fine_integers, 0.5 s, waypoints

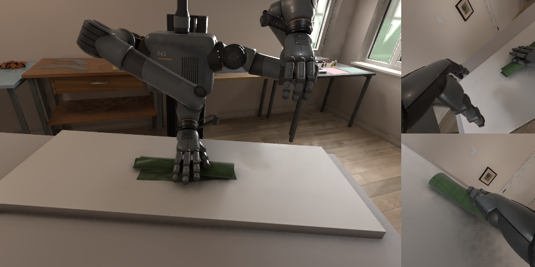R 545 123 -4, 36 11 -93, 93 3 37, 28, tips 58 103 74, 33 143 96, 6 153 101, -22 142 99. L 458 353 253, 0 0 -100, -100 0 0, 96, tips 17 13 122, 29 -106 123, 6 -107 125, -18 -107 121. Camera 1077 179 434, -87 -7 -48, -10 99 4
54549,12313,-448,20058,21065,4979,2831,5803,10304,7363,3331,14257,9640,560,15314,10130,-2163,14217,9944,45807,35281,25318,22209,-22209,-4,9600,1684,1262,12196,2906,-10597,12349,560,-10689,12459,-1799,-10703,12099

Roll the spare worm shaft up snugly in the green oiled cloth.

48810,11873,2076,20048,21089,4975,2862,5743,10289,7362,3331,14161,9654,560,15221,10126,-2154,14442,9677,45729,35290,25365,22217,-22210,8,9600,1684,1263,12196,2906,-10597,12349,560,-10689,12459,-1799,-10703,12099
